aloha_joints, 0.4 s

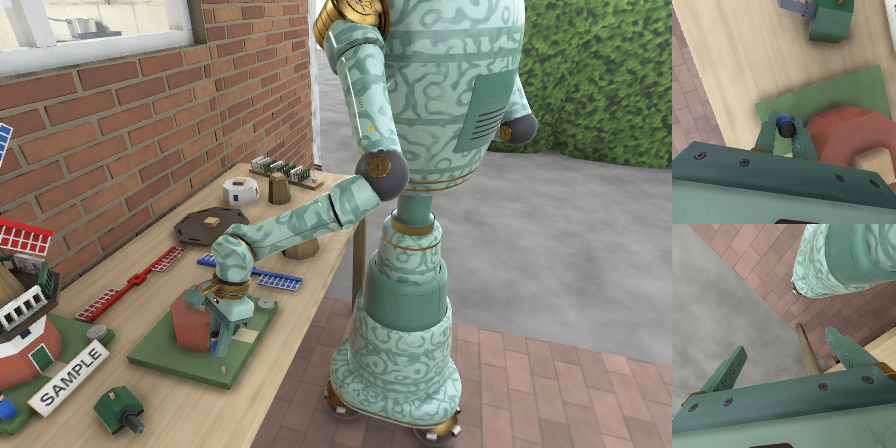R joints -37 -3 20 133 150 118 123, 133 -320 887, -1 0 -100, 0 100 0, 110. L joints -45 16 47 88 44 -60 -114, -20 633 817, 0 37 -93, 100 2 1, 20. Torso joints 476. Base. Camera -561 805 1402, 64 -57 -51, -67 -74 -1
[-0.782, 0.271, 0.814, 1.541, 0.774, -1.053, -1.983, 0.19, -0.642, -0.059, 0.345, 2.329, 2.622, 2.058, 2.155, 1.00, 0.476, 0.000, 0.000, 0.000]

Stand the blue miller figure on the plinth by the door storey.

[-0.792, 0.271, 0.814, 1.517, 0.766, -1.014, -2.004, 0.00, -0.642, -0.059, 0.345, 2.330, 2.622, 2.058, 2.156, 1.00, 0.476, 0.000, 0.000, 0.000]
